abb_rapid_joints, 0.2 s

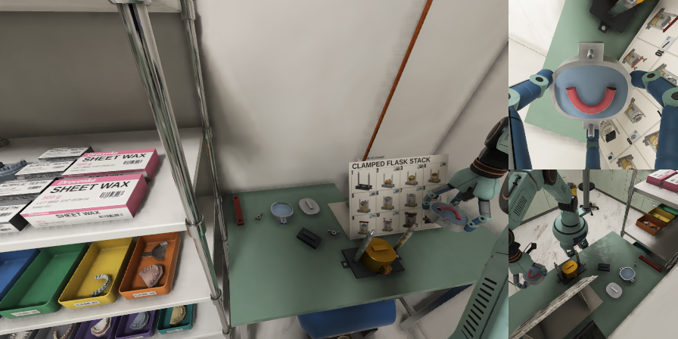R joints 53 30 72 6 74 -53, 349 -452 215, 0 0 -100, 100 -3 0, 96, tips 0 -59 147, 48 27 146, -47 26 146. Torso joints 277. Base. Camera 59 196 663, 79 -13 -60, -16 -99 0
MoveAbsJ [52.9,29.8,72.0,6.4,73.5,-52.6], vmax, fine, tool0;
g_MoveTo 96.4;
Set_thumb [0.0,-59.2,146.8];
Set_index [48.1,27.2,146.4];
Set_middle [-47.2,26.5,146.5];
Set_torso [277.5];
Set_base [0.0,0.0,0.0];

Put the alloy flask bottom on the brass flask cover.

MoveAbsJ [51.7,25.7,72.9,6.2,76.6,-30.5], vmax, fine, tool0;
g_MoveTo 81.4;
Set_thumb [0.0,-36.2,145.1];
Set_index [15.0,8.9,139.4];
Set_middle [-14.2,9.5,139.5];
Set_base [0.1,0.0,0.0];
